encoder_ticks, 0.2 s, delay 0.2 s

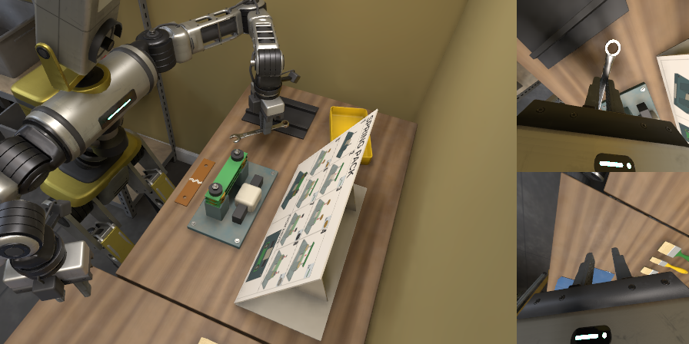R joints 152 86 -122 125 -68 112 93, 286 -353 166, 0 0 -100, 77 64 0, 32. L joints 92 65 -81 123 -84 98 108, 358 252 75, 0 0 -100, 76 -65 0, 12. Torso joints 358. Base. Camera 677 -447 823, -27 57 -78, 89 46 2
3775,3023,662,3471,1270,3318,3101,32,3094,2792,1122,3450,1098,3163,3276,12,358,0,0,2048

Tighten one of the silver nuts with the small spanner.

3775,3025,662,3472,1269,3317,3101,32,3166,2756,1136,3422,1162,3213,3457,0,359,0,0,2048
